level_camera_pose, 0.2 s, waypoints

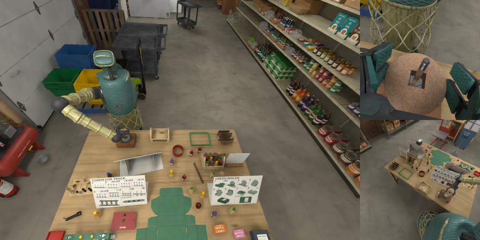R -507 1312 976, -4 60 80, 100 1 4, 89. Base. Camera 1518, 4 75 66, 100 -6 0
R373828494496560580600501504089 B500500500

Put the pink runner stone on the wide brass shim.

R373840494496560580600501504077
